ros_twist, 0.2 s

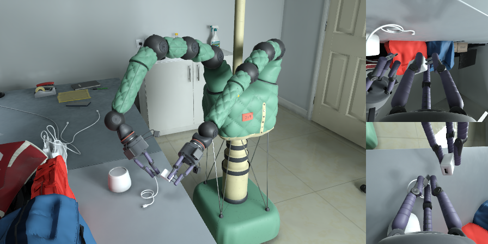R 459 -613 82, 43 46 -78, 74 32 59, 17. L 529 -566 83, 45 -77 -44, 68 62 -39, 25. Camera 1387 -810 715, -86 29 -42, 34 94 -3

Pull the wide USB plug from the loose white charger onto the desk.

right_twist: {linear: {x: -0.013, y: 0.034, z: -0.100}, angular: {x: -0.26, y: -0.42, z: -0.05}}
right_gripper: {position: 0.000}
left_twist: {linear: {x: 0.000, y: 0.000, z: 0.000}, angular: {x: 0.00, y: 0.00, z: 0.00}}
left_gripper: {position: 0.000}
